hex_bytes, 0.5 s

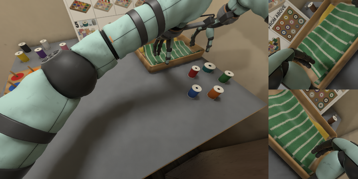R 287 249 424, 9 98 -18, -40 20 90, 67, tips 13 -1 105, 18 79 106, 3 79 105. L 110 249 347, 6 98 -18, 29 -19 -94, 67, tips 12 0 104, 18 -80 106, 3 -79 106. Base. Head 0 28. Camera 314, 0 80 60, 100 0 0

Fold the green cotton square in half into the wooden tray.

8058009087C67FF7FB25F80080080080080080080080080080B7F990484C80380926C800800800800800800800800800800800800800800
